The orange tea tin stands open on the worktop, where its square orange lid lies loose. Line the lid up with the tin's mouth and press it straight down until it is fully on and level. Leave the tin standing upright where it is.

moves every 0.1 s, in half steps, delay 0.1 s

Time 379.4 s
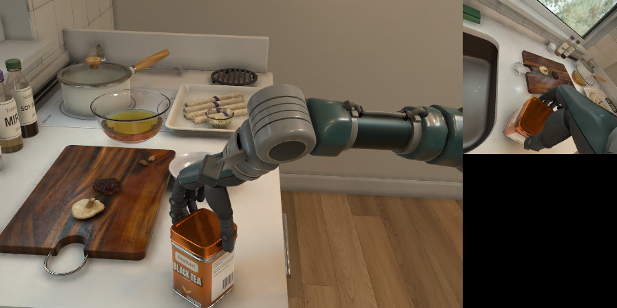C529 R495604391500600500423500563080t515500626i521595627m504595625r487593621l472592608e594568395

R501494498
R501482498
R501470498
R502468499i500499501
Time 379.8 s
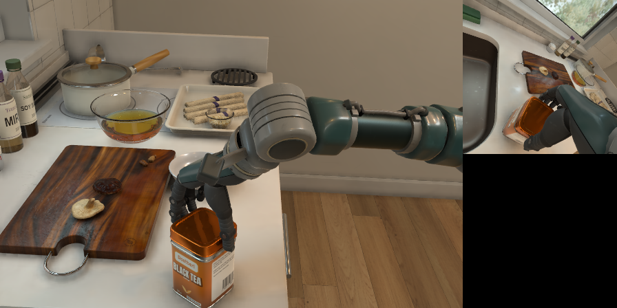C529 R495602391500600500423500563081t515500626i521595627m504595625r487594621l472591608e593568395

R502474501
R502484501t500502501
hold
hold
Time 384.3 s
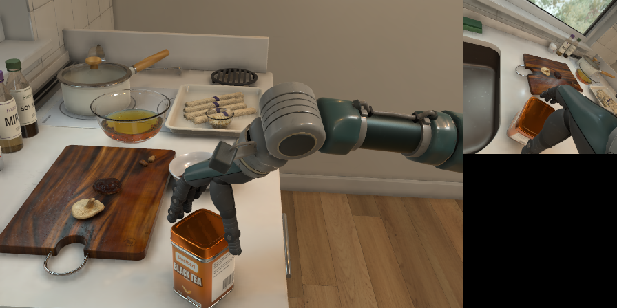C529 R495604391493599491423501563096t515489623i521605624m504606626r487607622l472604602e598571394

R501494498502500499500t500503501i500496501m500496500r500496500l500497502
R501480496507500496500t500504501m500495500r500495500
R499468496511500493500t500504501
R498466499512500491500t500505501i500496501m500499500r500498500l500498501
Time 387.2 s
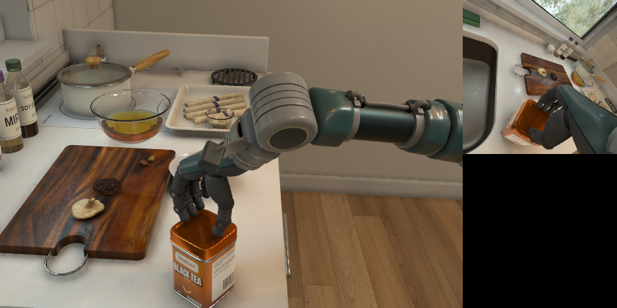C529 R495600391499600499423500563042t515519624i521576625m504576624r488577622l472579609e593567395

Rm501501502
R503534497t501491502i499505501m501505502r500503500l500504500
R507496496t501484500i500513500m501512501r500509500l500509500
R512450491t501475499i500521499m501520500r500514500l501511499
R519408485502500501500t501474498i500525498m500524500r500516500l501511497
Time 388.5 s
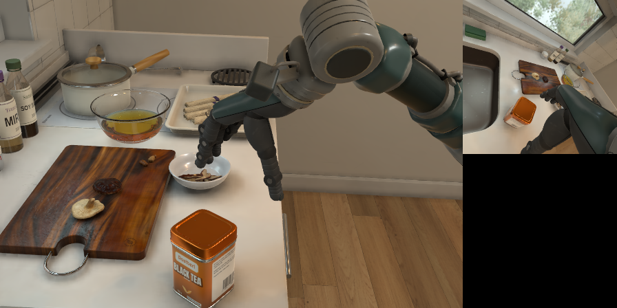C529 R506575382500600500423500563096t516488623i521605625m504606625r487607622l472603603e591567396

hold
hold
R499498496
hold
hold
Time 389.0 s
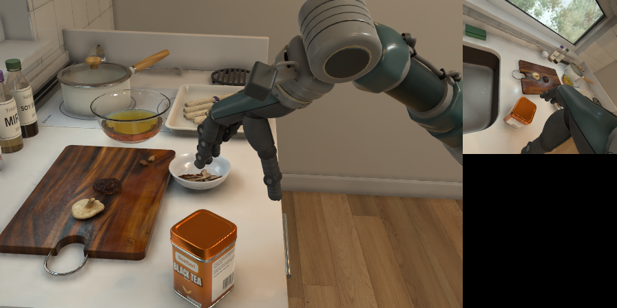C529 R505575382500600500423500563096t516488623i521605625m504606625r487607622l472603603e591566396

hold
hold
hold
Rl500501499
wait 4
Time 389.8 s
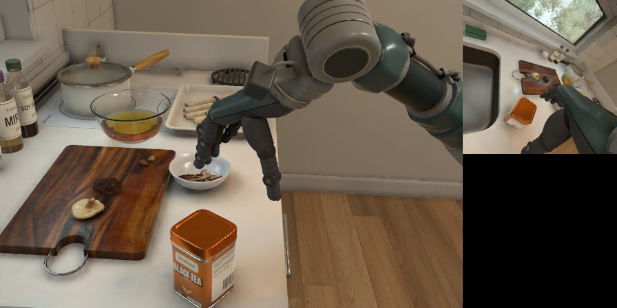C529 R505575382500600500423500563096t516488623i521605625m504606625r487607622l473601604e591566396

hold
hold
hold
hold
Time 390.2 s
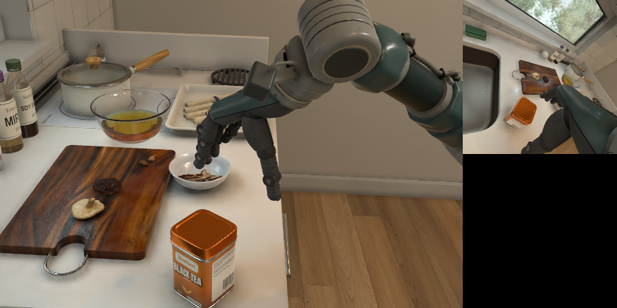C529 R505575382500600500423500563096t516488623i521605625m504606625r487607622l473601604e591566396

hold
hold
hold
hold
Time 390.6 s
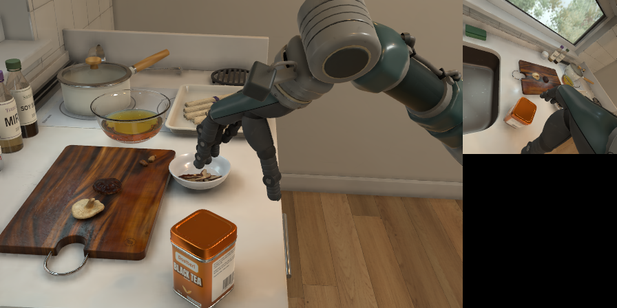C529 R505575382500600500423500563096t516488623i521605625m504606625r487607622l473601604e591566396

done
